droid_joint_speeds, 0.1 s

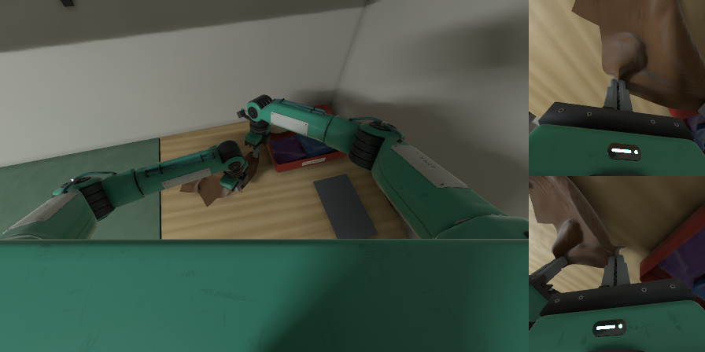R joints 63 5 -85 56 78 -79 -8, 624 33 125, -18 10 -98, 84 -51 -21, 3. L joints 44 30 -76 100 49 -86 129, 489 104 96, 1 1 -100, 89 -46 1, 2. Torso joints 822. Base. Head 0 60. Camera 123 1 815, 50 0 -87, 0 -100 0

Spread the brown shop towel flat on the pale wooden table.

[0.15, 0.08, 0.01, 0.26, 0.06, -0.07, 0.42, 0.97, 0.18, 0.18, 0.10, 0.26, 0.22, -0.17, -0.29, 0.99, 0.003, 0.000, 0.000, 0.00, 0.00, 0.00]
